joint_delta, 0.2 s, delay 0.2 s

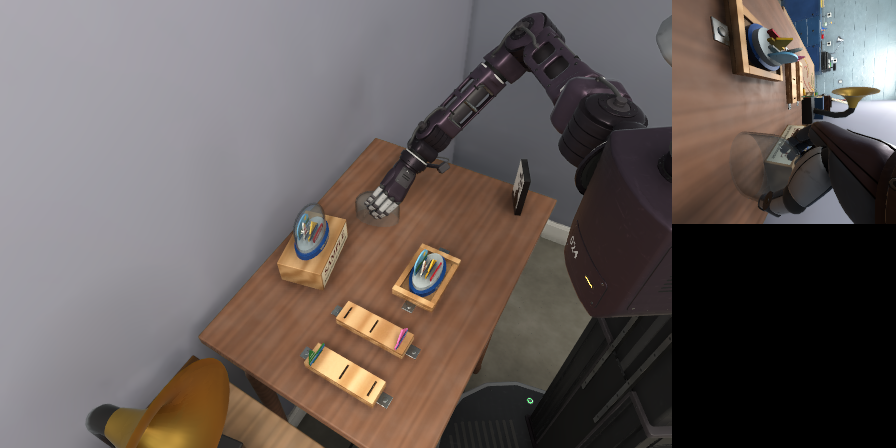R joints 99 93 -143 106 2 11 10, 391 -373 74, 62 -18 -76, 28 96 0, 53, tips 14 6 105, 17 72 106, 3 71 105, -11 67 102, -23 68 92. Torso joints 876. Base. Camera 429 400 901, 6 -66 -75, -100 1 -9

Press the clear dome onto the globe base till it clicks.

R372531676529246510760485t498519498i500491500m500492499r500498500l500500500 B500500500
